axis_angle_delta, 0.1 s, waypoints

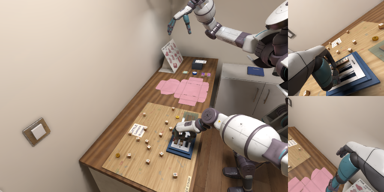R 620 -311 1375, 0 0 -100, 100 0 0, 119, tips 21 -14 152, 30 130 154, 6 130 155. L 592 297 917, 10 3 -99, -98 16 -10, 3, tips 24 -41 133, 27 -73 136, 9 -55 79. Base. Camera 642 915 1644, 19 -81 -56, -98 -18 -8

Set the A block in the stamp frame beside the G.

right position: 0.0 0.0 0.0; rotation: -0.12 0.90 -0.41 0.2
left position: 0.0 0.0 -0.2; gripper: 0.0; thumb: 0.1 -0.8 -0.3; index: 0.1 0.7 -0.3; middle: 0.0 0.0 0.0
base: 0.0 0.0 0.0
